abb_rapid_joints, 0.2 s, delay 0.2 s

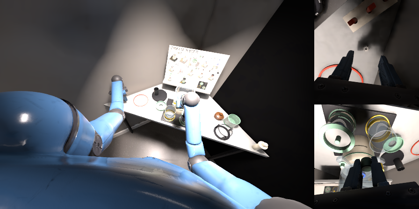R joints -27 16 116 -3 -108 7, 519 -6 1013, 38 14 -92, -32 95 1, 23. L joints 30 33 61 0 -91 -76, 566 496 856, 5 2 -100, 71 70 5, 55. Torso joints 712. Base. Camera 97 23 1625, 53 18 -83, 32 -95 0
T_ROB_R: MoveAbsJ [-26.8,15.7,115.6,-3.0,-107.7,7.0], vmax, fine, tool0;
T_ROB_R: g_MoveTo 22.7;
T_ROB_L: MoveAbsJ [30.1,33.2,61.0,0.4,-91.2,-75.6], vmax, fine, tool0;
T_ROB_L: g_MoveTo 55.0;
Set_torso [711.6];
Set_base [0.0,0.0,0.0];

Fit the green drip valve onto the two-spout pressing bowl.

T_ROB_R: MoveAbsJ [-17.8,18.0,112.2,0.9,-106.7,-1.6], vmax, fine, tool0;
T_ROB_R: g_MoveTo 0.5;
T_ROB_L: MoveAbsJ [30.2,33.2,61.1,0.4,-91.3,-75.7], vmax, fine, tool0;
